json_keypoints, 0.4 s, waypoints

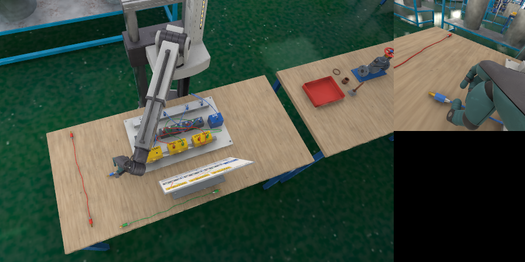R 519 -493 840, 7 -41 -91, -99 -13 -1, 9, tips 18 28 104, 18 68 105, 6 36 87, -8 32 78, -18 32 71. Base. Camera 1042 -350 2276, -37 23 -90, 36 93 9
{"arm": {"points": [510.6, -443.0, 948.5, 533.2, -490.7, 839.7, 504.1, -494.6, 839.3], "thumb": [17.6, 27.7, 103.9], "index": [18.0, 67.5, 104.8], "middle": [6.1, 36.4, 86.6], "ring": [-8.3, 31.8, 77.8], "little": [-18.5, 32.0, 70.6]}, "base": [0.0, 0.0, 0.000]}

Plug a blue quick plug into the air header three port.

{"arm": {"points": [518.4, -444.6, 935.4, 538.8, -495.4, 827.6, 509.8, -500.2, 828.4], "thumb": [17.5, 27.6, 103.9], "index": [17.9, 67.7, 104.8], "middle": [5.8, 36.1, 87.3], "ring": [-8.2, 31.0, 76.7], "little": [-18.3, 32.1, 71.0]}, "base": [0.3, 0.1, 0.000]}
